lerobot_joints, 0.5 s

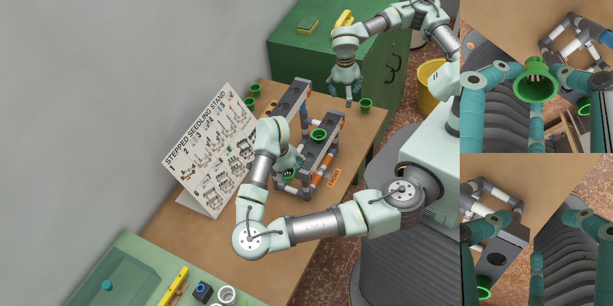R joints 99 38 -89 110 -118 114 20, 457 -159 231, -1 0 -100, -96 -26 0, 66, tips 0 -41 146, 35 20 147, -35 21 146. L joints 87 58 -63 126 -120 124 26, 393 239 269, 7 -17 -98, 100 -1 8, 37, tips 0 25 146, 23 -13 146, -25 -14 146. Torso joints 331. Base. Camera -194 786 1329, 56 -36 -75, -70 -68 -20
{"right_j1.pos": 99.5, "right_j2.pos": 37.7, "right_j3.pos": -89.3, "right_j4.pos": 110.0, "right_j5.pos": -118.4, "right_j6.pos": 114.4, "right_j7.pos": 19.6, "right_grip.pos": 46, "right_thumb_x.pos": 0.0, "right_thumb_y.pos": -40.5, "right_thumb_z.pos": 146.5, "right_index_x.pos": 35.4, "right_index_y.pos": 20.4, "right_index_z.pos": 146.9, "right_middle_x.pos": -35.2, "right_middle_y.pos": 20.8, "right_middle_z.pos": 146.3, "left_j1.pos": 87.4, "left_j2.pos": 57.9, "left_j3.pos": -63.4, "left_j4.pos": 126.2, "left_j5.pos": -120.1, "left_j6.pos": 123.6, "left_j7.pos": 26.0, "left_grip.pos": 26, "left_thumb_x.pos": 0.0, "left_thumb_y.pos": 24.9, "left_thumb_z.pos": 145.9, "left_index_x.pos": 22.9, "left_index_y.pos": -12.9, "left_index_z.pos": 146.3, "left_middle_x.pos": -24.5, "left_middle_y.pos": -14.0, "left_middle_z.pos": 146.1, "t1.pos": 331.3, "forward.pos": 0.0, "left.pos": 0.0, "turn_left.pos": 0.0}

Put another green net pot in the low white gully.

{"right_j1.pos": 92.4, "right_j2.pos": 52.0, "right_j3.pos": -94.8, "right_j4.pos": 108.2, "right_j5.pos": -122.8, "right_j6.pos": 104.8, "right_j7.pos": 6.0, "right_grip.pos": 46, "right_thumb_x.pos": 0.0, "right_thumb_y.pos": -40.4, "right_thumb_z.pos": 146.4, "right_index_x.pos": 35.5, "right_index_y.pos": 20.5, "right_index_z.pos": 146.9, "right_middle_x.pos": -36.1, "right_middle_y.pos": 21.6, "right_middle_z.pos": 146.2, "left_j1.pos": 88.2, "left_j2.pos": 40.4, "left_j3.pos": -63.9, "left_j4.pos": 126.6, "left_j5.pos": -126.3, "left_j6.pos": 126.8, "left_j7.pos": 51.5, "left_grip.pos": 16, "left_thumb_x.pos": 0.0, "left_thumb_y.pos": 18.1, "left_thumb_z.pos": 143.3, "left_index_x.pos": 12.1, "left_index_y.pos": -6.7, "left_index_z.pos": 142.3, "left_middle_x.pos": -13.5, "left_middle_y.pos": -7.7, "left_middle_z.pos": 141.8, "t1.pos": 331.3, "forward.pos": 0.0, "left.pos": 0.0, "turn_left.pos": 0.0}
